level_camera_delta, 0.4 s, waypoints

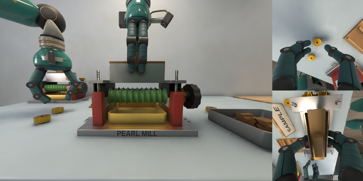R 2 -33 238, -2 100 -2, -1 -2 -100, 45, tips 0 -30 145, 12 32 146, -12 32 146. L -257 51 293, 0 100 0, 85 0 53, 36, tips 0 27 145, 12 -26 146, -12 -26 146. Base. Head 1 6. Camera 105, 0 10 99, 100 0 0

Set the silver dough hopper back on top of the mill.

R501490501500500500512t500493501i500506500m500506500 L500500500500500500499t500500500i500500500m500501500 B500500500 E499500
